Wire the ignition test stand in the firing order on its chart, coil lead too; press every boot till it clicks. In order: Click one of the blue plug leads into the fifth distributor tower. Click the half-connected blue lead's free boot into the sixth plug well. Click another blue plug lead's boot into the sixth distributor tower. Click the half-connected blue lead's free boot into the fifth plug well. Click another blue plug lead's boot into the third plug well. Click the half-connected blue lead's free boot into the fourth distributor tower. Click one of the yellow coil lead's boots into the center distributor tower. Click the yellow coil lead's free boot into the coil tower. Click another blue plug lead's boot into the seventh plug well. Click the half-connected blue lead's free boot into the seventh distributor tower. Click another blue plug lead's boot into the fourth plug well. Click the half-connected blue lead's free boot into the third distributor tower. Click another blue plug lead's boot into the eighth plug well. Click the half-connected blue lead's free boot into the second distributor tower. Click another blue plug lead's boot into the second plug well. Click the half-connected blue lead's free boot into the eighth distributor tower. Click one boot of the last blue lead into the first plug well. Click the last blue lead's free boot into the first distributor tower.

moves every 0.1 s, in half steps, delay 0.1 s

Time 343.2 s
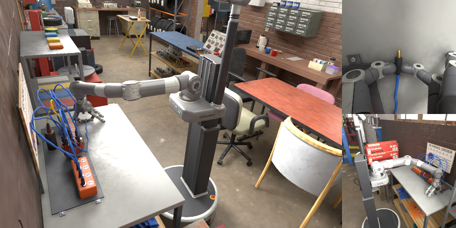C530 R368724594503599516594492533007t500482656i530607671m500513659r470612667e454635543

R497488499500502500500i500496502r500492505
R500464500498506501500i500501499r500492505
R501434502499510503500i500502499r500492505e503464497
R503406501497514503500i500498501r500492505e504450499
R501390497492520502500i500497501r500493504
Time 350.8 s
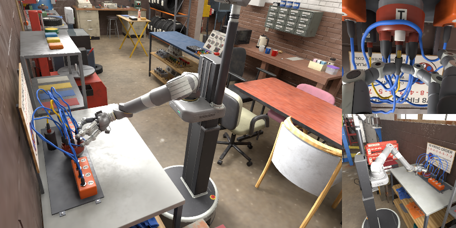C530 R388684510414522453548500412007t500482656i530594676m500513659r470594677e516611501

R500514500495498512500
R500514500497500509500
R501514502495500506500
R500510500
R498508501
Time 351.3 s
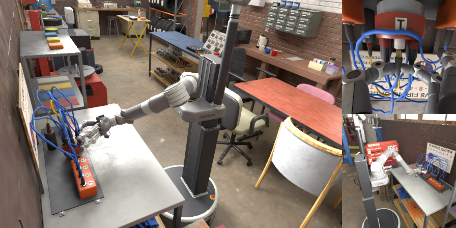C530 R388687510413514452548500412007t500482656i530594676m500513659r470594677e514618499

R500510500
R500508500
R502506499
R501506502
R501506502
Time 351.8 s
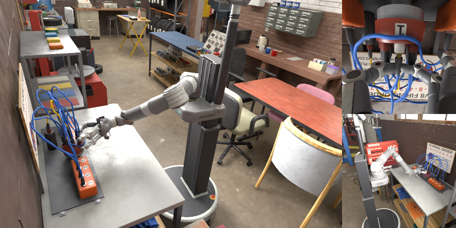C530 R388689510413514452548500412007t500482656i530594676m500513659r470594677e513619499

R500506500
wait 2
Rt500513494m500476484
hold
R497510499
R497516499
